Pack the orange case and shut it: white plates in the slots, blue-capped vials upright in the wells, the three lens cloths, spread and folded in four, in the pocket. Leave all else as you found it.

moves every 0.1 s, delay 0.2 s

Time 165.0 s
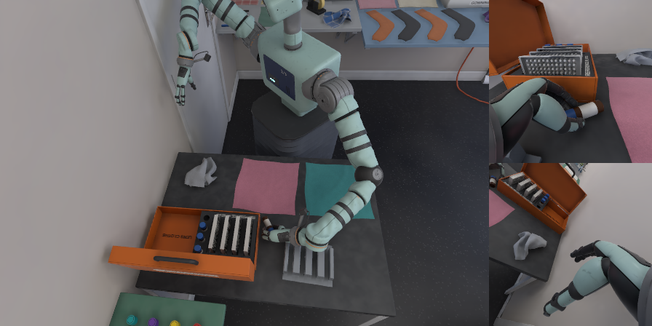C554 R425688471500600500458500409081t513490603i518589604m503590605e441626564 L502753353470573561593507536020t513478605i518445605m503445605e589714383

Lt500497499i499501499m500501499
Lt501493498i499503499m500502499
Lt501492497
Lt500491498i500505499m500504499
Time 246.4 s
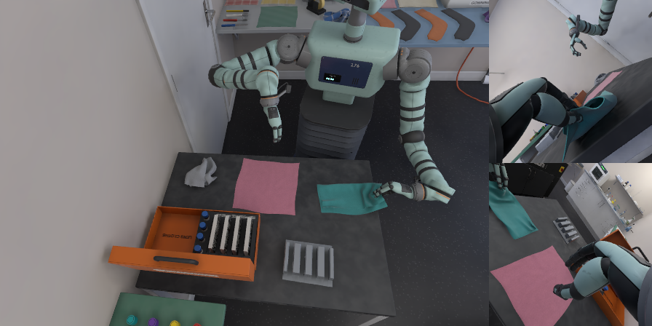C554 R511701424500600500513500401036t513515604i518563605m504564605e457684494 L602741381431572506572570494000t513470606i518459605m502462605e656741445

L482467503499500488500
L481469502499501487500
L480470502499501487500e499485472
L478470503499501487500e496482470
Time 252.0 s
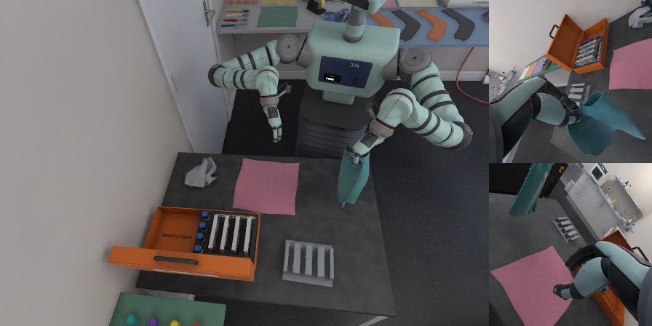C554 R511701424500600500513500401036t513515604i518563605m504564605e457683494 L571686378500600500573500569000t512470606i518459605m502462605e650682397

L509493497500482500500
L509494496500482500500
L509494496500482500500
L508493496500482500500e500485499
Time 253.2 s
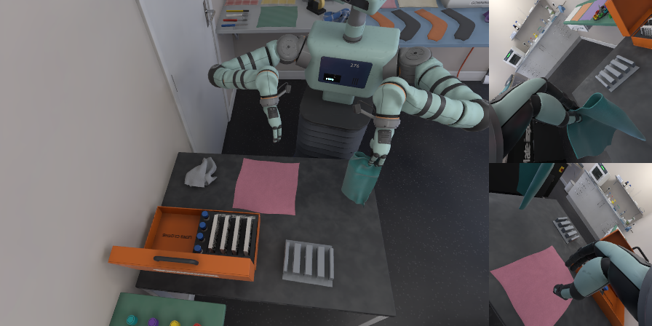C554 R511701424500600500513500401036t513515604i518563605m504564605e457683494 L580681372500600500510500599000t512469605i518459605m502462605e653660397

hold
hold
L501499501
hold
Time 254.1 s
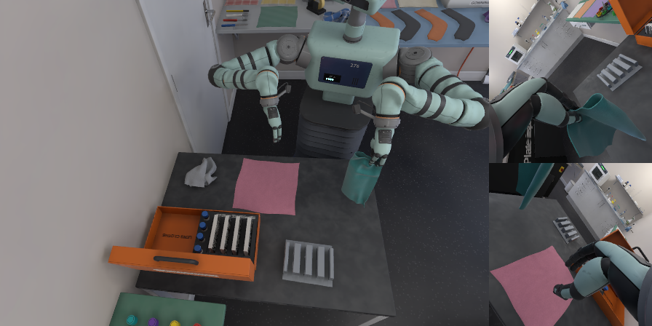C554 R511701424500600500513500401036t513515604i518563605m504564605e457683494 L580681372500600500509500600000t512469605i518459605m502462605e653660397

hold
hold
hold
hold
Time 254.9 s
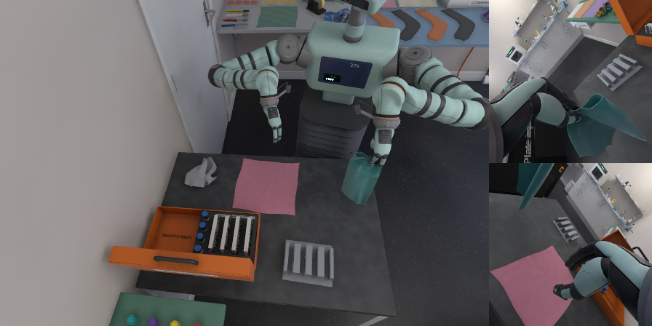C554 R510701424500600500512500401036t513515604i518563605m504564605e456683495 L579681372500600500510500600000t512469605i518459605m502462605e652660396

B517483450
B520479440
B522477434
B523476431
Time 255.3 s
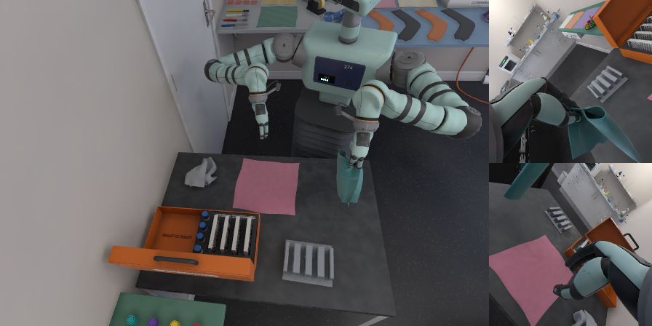C554 R493701431500600501500501400036t513515604i518563605m504564605e446684510 L555681371500600500522500597000t512469605i518459605m502462605e625660384

B523477433
B521479438
B517482448
B513486461
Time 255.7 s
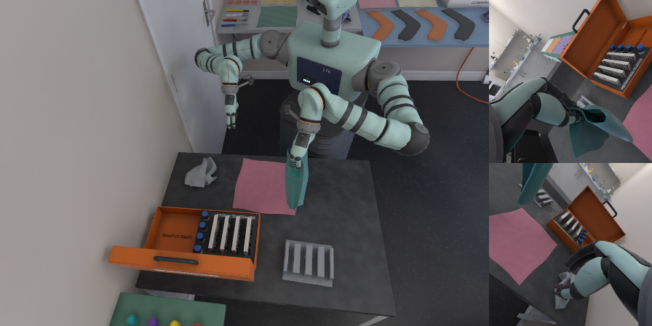C554 R465701447500600500479500402036t513515604i518563605m504564605e437683534 L514681376500600500542500591000t512469605i518459605m502462605e587659374

B509491475
B504496488
B504498489
B509496477
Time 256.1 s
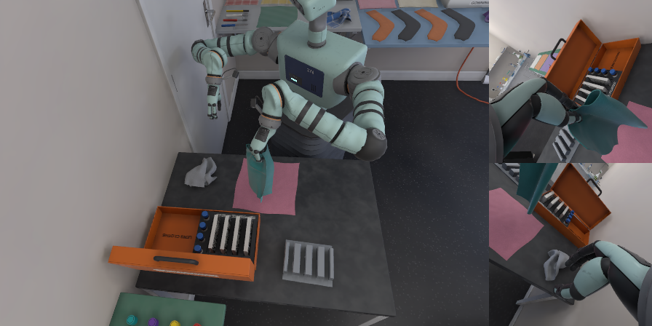C554 R452701459501600500469500405036t513515604i518563605m504564605e434683545 L493681383501600500551500586000t512469605i518459605m502462605e571659373

B515493461
B520490448
B524487438
B526485433
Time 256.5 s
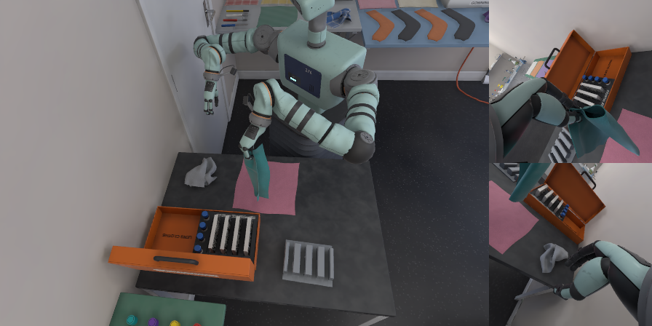C554 R446701466500600501461500408036t513515604i518563605m504564605e433684556 L480681387500600500559500581000t512469605i518459605m502462605e550660371

B526486432
B525487436
B522488443
B517490455
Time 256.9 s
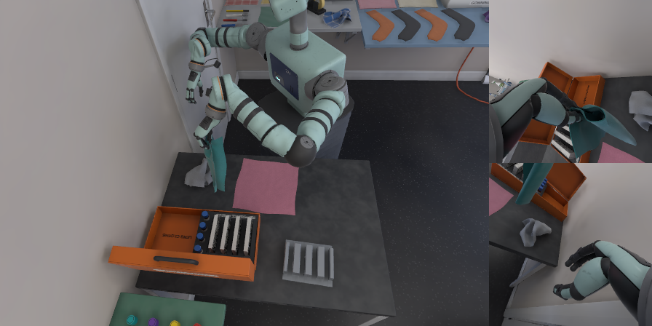C554 R427701488501600500443501418036t513515604i518563605m504564605e435683578 L444681403501600500574500568000t512469605i518459605m502462605e511659372

B511494470
B506497485
hold
hold
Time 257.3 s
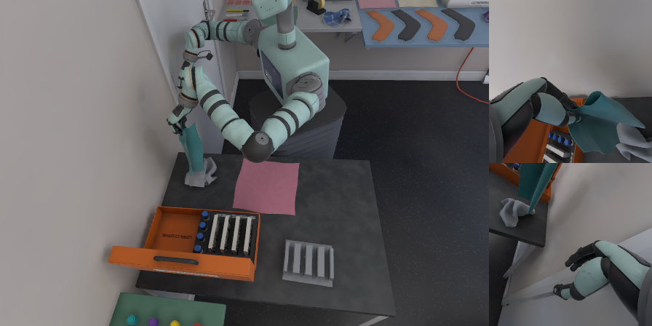C554 R419702502501600500433500425036t513515604i518563605m504564605e438683589 L426681416501600499581500558000t512469605i518459605m502462605e493659376

hold
hold
hold
hold
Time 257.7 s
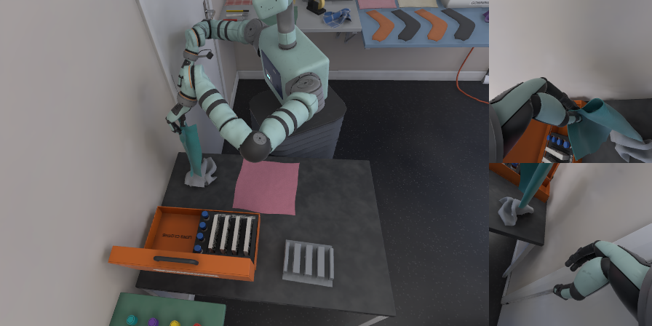C554 R420701502500600500433500425036t513515604i518563605m504564605e437683589 L427681416500600500581500558000t512469605i518459605m502462605e493660376

hold
hold
hold
hold
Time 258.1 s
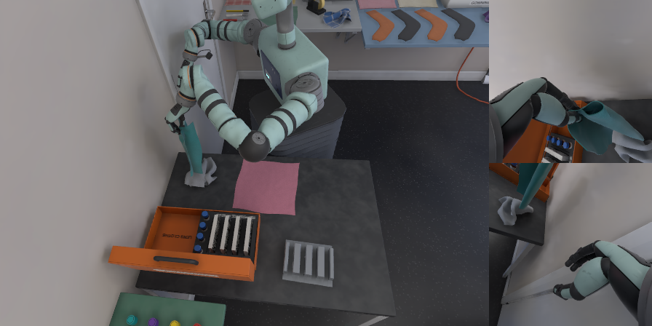C554 R420701502500600500433500425036t513515604i518563605m504564605e437683589 L426681416500600500581500558000t512469605i518459605m502462605e493660376

hold
hold
hold
hold
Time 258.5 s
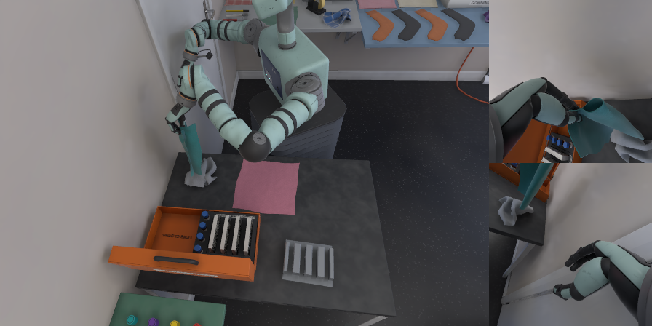C554 R420701502500600500433500425036t513515604i518563605m504564605e437683589 L427681416500600500581500558000t512469605i518459605m502462605e493660376

hold
hold
hold
hold
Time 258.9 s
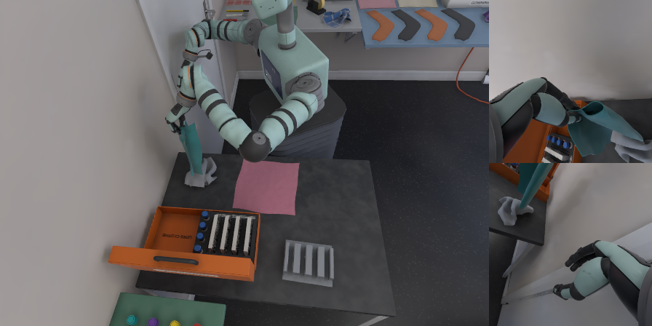C554 R420701502500600500433500425036t513515604i518563605m504564605e437683589 L427681416500600500581500558000t512469605i518459605m502462605e493660376

hold
hold
hold
hold
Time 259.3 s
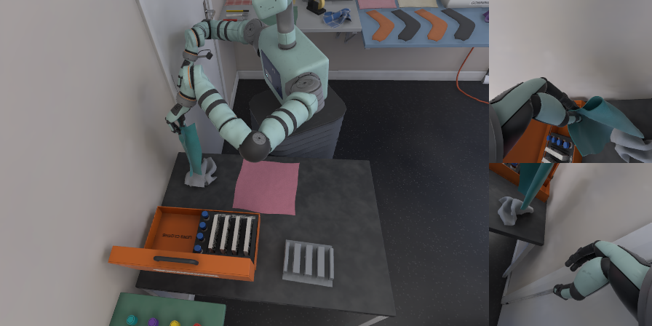C554 R420701502500600500433500425036t513515604i518563605m504564605e437683589 L427681416500600500581500558000t512469605i518459605m502462605e493660376

hold
hold
hold
L500499495500497500500
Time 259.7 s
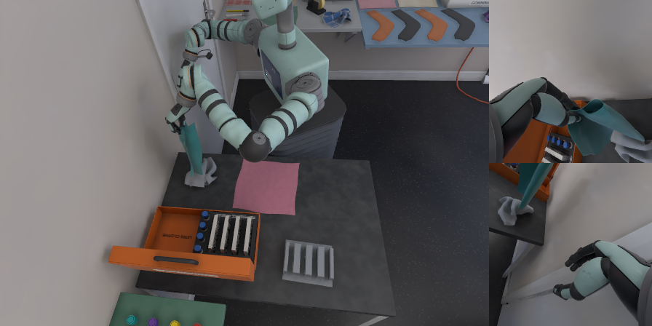C554 R420701502500600500433500425036t513515604i518563605m504564605e437683589 L427681416500600500581500558000t512469605i518459605m502462605e493660376

L498500490499493501500
L497500484499489502500
L496501479499486502500
L495501478498484502500
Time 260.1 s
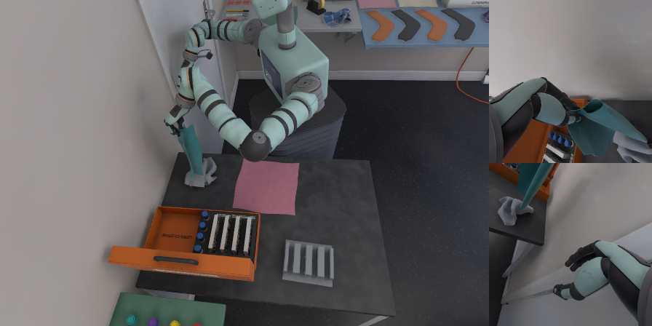C554 R420701502500600500433500425036t513515604i518563605m504564605e437683589 L425681412499600499575501566000t512469605i518459605m502462605e494659376

L495501478498484502500
L495502478498485502500
L496503478498485502500
L496506477497486502500
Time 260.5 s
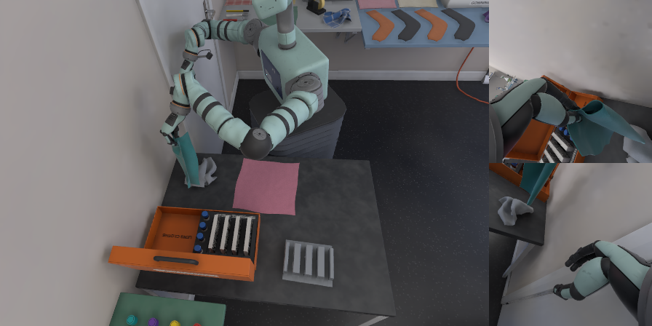C554 R420701502500600500433500425036t513515604i518563605m504564605e437683589 L422683402497600496557505582000t512469605i518459605m502462605e494656376

L496508476496487502500e497507501
L497510476496488502500
L498511476496488502500
L498511476496488501500
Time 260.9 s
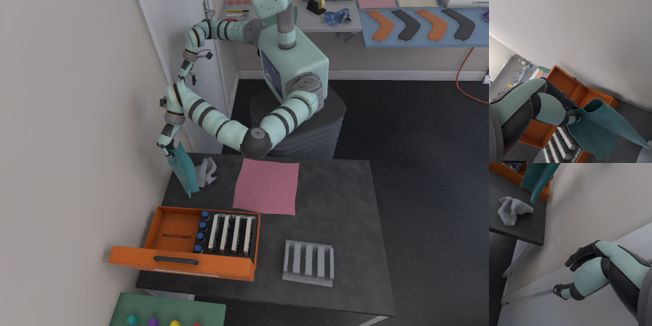C554 R420701502500600500433500425036t513515604i518563605m504564605e437683589 L420687391496600491539510591000t512469605i518459605m502462605e493657376

L498510476495490501500
L498510476495492502500
L498510476496493502500
L499509476496493501500
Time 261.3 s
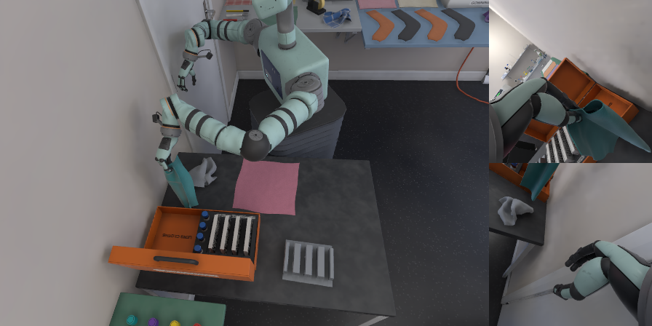C554 R420701502500600500433500425036t513515604i518563605m504564605e437683589 L418692380496599484524517596000t512469605i518459605m502462605e493660376

L499509476495494501500
L498509475495495501500
L498508475495496501500
L499506475495498501500
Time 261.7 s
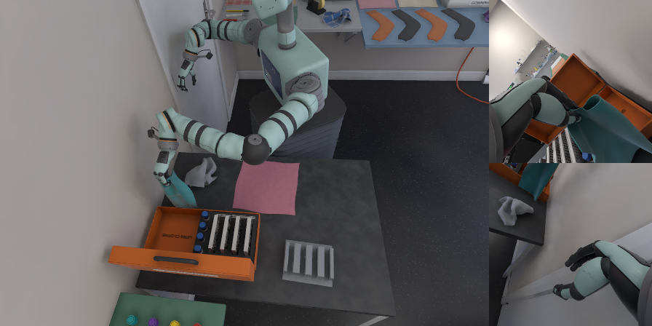C554 R420701502500600500433500425036t513515604i518563605m504564605e437683589 L417697369497597477515523596000t512469605i518459605m502462605e493664376

L499505475495499501500
L499505477496499501500
L499504480496499501500
L500502485496499501500
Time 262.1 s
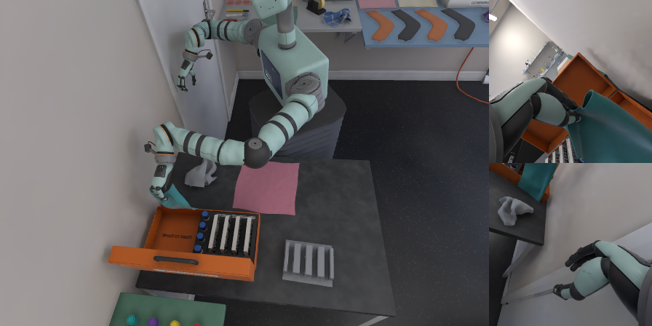C554 R420701502500600500433500425036t513515604i518563605m504564605e438683589 L416700357497596471512529595000t512469605i518459605m502462605e493667375

L501501490
L501500496499500501500
hold
hold
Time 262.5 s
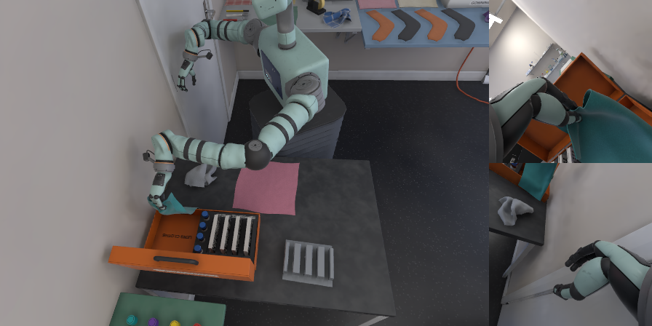C554 R420701502500600500433500425036t513515604i518563605m504564605e438683589 L415701352496595468511532594000t512469605i518459605m502462605e494668375

hold
L501498500
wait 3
L501499498
L501500494501500500500
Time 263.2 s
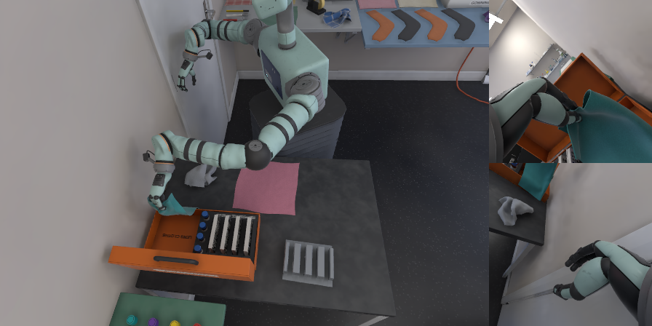C554 R420701502500600500433500425036t513515604i518563605m504564605e437683589 L415701352496595468511533594000t512469605i518459605m502462605e494668375

L500501490502500500500
L499501488502500500500
L499501487502500500500
L500501487502500500500
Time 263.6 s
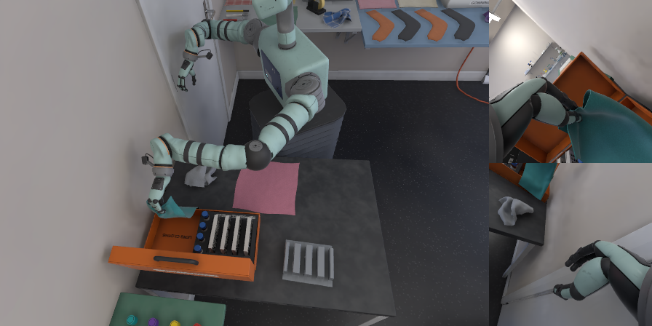C554 R420701502500600500433500425036t513515604i518563605m504564605e438683589 L414702348496595470511530595000t512469605i518459605m502462605e494668375

L500501487502500500500
L499502487502500500500
L499501489502500500500
L500501491502500500500
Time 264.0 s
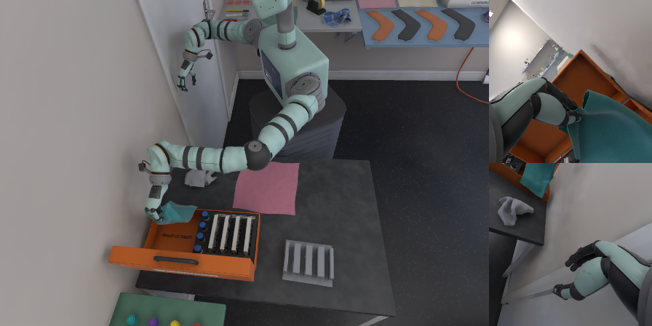C554 R420701502500600500433500425036t513515604i518563605m504564605e438683589 L413704342497596473511527596000t512469605i518459605m502462605e493669376

L500500493
L501500495501500500500
L501499498
hold
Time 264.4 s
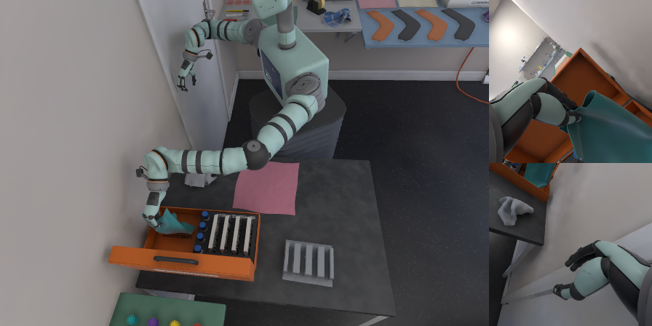C554 R420701502500600500433500425036t513515604i518563605m504564605e438683589 L413705339497597476511524596000t512469605i518459605m502462605e492669376

hold
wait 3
L502497501
hold
L501498501
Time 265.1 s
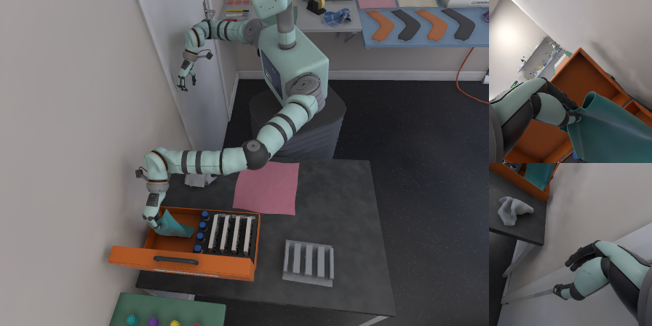C554 R420701502500600500433500425036t513515604i518563605m504564605e438683589 L413705339497597476511524596000t512469605i518459605m502462605e492669376

hold
hold
hold
L502499500502500500500
L502500500505500500500
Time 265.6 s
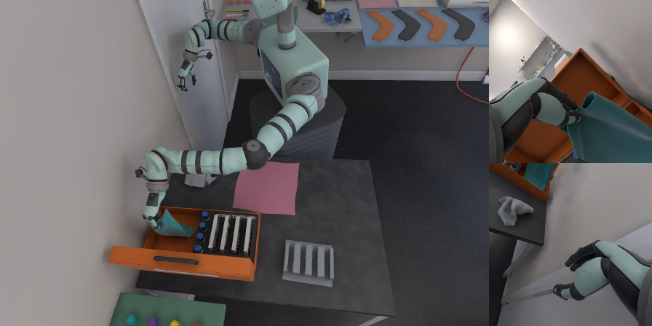C554 R420701502500600500433500425036t513515604i518563605m504564605e438683589 L413705339497597476511524596000t512469605i518459605m502462605e492669376

L501500499508500500500
L501501498510500499500
L501501498511500499500
L501501499511500499500
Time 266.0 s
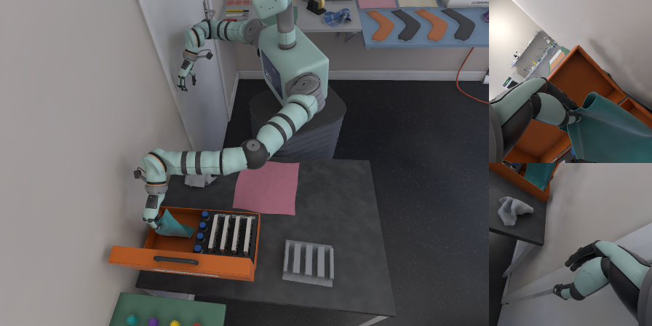C554 R420701502500600500433500425036t513515604i518563605m504564605e438683589 L413706338498599487511513598000t512469605i518459605m502462605e491669377

L502501499510500499500
L502501498509500499500
L502501499506500499500
L501500501504500500500
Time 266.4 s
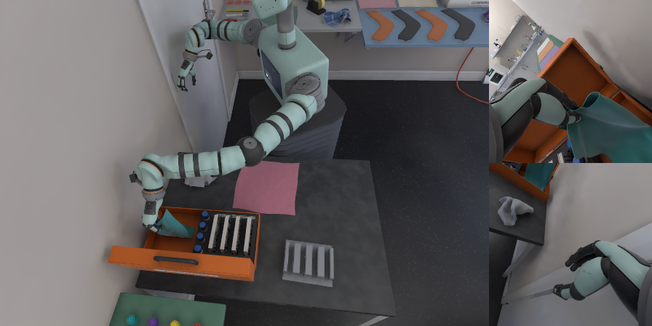C554 R420701502500600500433500425036t513515604i518563605m504564605e437683589 L413707338500600503511497599000t512469605i518459605m502462605e488668380

hold
L502498501
L502498501500500500500
hold
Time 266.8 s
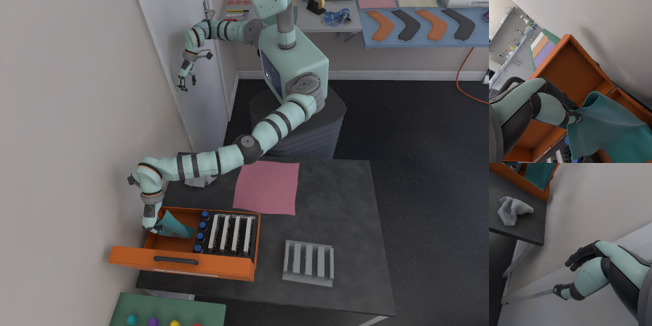C554 R420701502500600500433500425036t513515604i518563605m504564605e438683589 L412707338500600507511493599000t512469605i518459605m502462605e487668381

L502498501
hold
L502499501
L502501500498500500500
L501504499495501501500
L500507499492502501500
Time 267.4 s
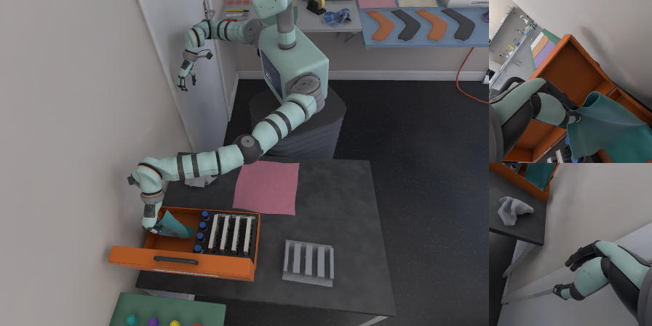C554 R420701502500600500433500425036t513515604i518563605m504564605e438683589 L412708338501600506512494599000t512469605i518459605m502462605e487668381

L500509498491502501500
L500510497490502502500
L500510497489503502500
L501511498489503502500
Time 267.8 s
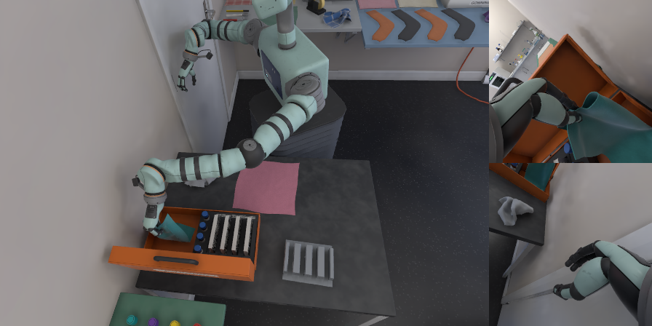C554 R420701502500600500433500425036t513515604i518563605m504564605e438683589 L411712336499600492514508599000t512469605i518459605m502462605e490671378

L500511498490502502500
L500513497491502502500
L500513498492503502500
L500515498493503501500
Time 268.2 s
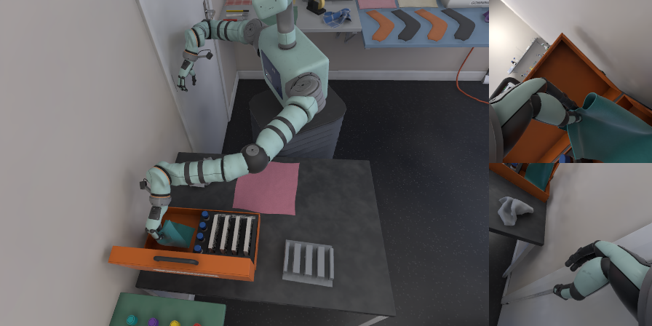C554 R420701502500600500433500425036t513515604i518563605m504564605e438683589 L411717334496598478517522596000t512469605i518459605m502462605e492674377

L500515498494503501500
L501516500494504502500
L501515503494504502500
L503512507497503501500
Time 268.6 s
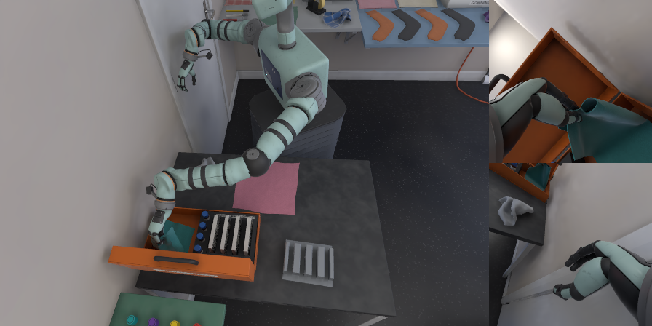C554 R420701502500600500433500425036t513515604i518563605m504564605e437683589 L410725333492594467522534592000t512469605i518459605m502462605e494680376

L504509512502503499500
L504506514504503499500e503499498
L504505516504503499500e503498498
L505505516504503499500
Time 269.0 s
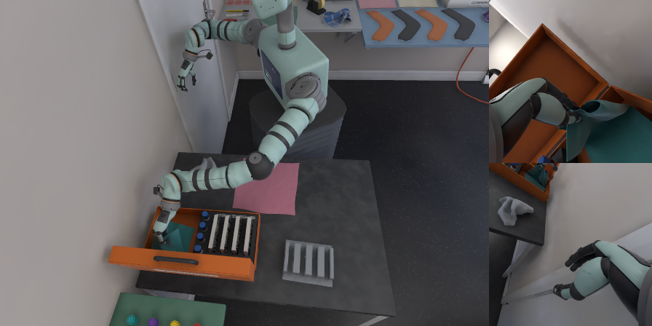C554 R420701502500600500433500425036t513515604i518563605m504564605e438683589 L411730337490594468527534590000t512469605i518459605m502462605e496681375

L505507515504502499500
L504508514503501499500
L504509514503502499500
L504509513504502499500
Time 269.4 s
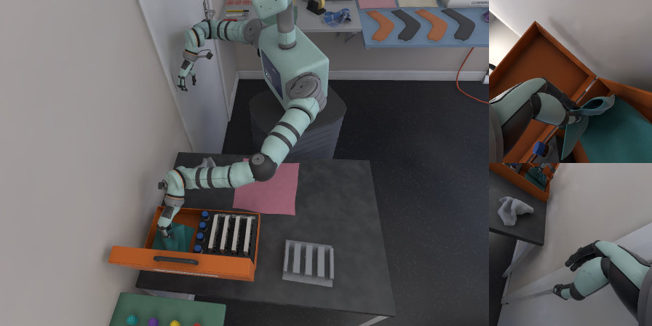C554 R420701502500600500433500425036t513515604i518563605m504564605e438683589 L413734344491596473530529591000t512469605i518459605m502462605e497682374

L505510512504501499500
L504510512503501499500
L504511511502501499500
L504511510502501499500
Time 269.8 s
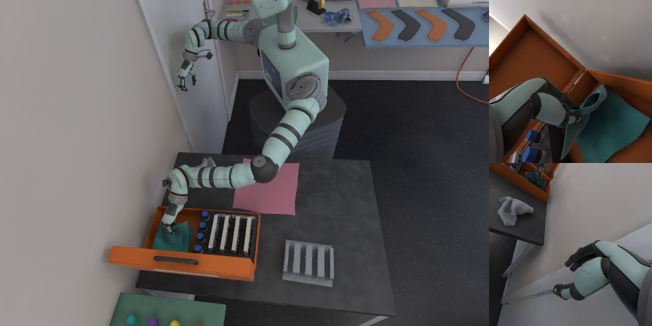C554 R420701502500600500433500425036t513515604i518563605m504564605e438683589 L414739350492597478533524592000t512469605i518459605m502462605e499684374

L503509508
L502506506501501500500
L502504504
hold
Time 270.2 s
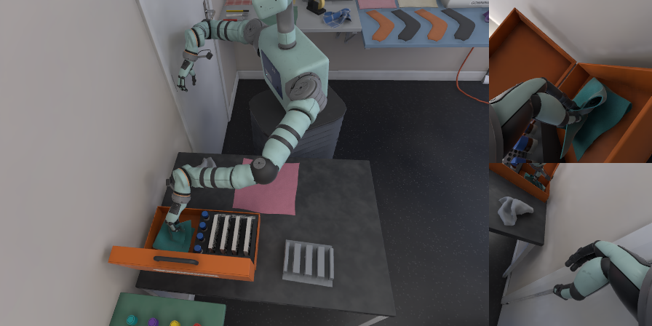C554 R420701502500600500433500425036t513515604i518563605m504564605e438683589 L415744353492598480534521592000t512469605i518459605m502462605e499686374

hold
hold
L502503502
L503507504
L503508505
